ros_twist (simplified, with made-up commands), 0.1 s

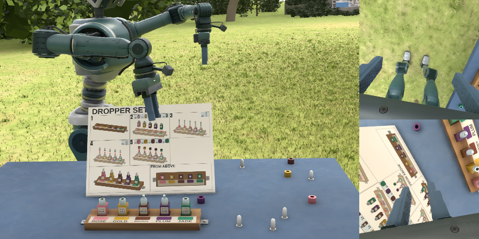R 318 -576 268, 15 -4 -99, -24 -97 1, 26. L 461 62 350, 0 0 -100, 0 -100 0, 110. Base. Camera 520 -1946 612, -9 96 -25, 100 8 -4

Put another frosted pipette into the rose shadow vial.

right_twist: {linear: {x: -0.007, y: 0.251, z: 0.096}, angular: {x: 0.03, y: 0.15, z: 0.25}}
right_gripper: {position: 0.026}
left_twist: {linear: {x: 0.000, y: 0.000, z: 0.000}, angular: {x: 0.00, y: 0.00, z: 0.00}}
left_gripper: {position: 0.110}
cmd_vel: {linear: {x: 0.000, y: 0.000}, angular: {z: 0.00}}
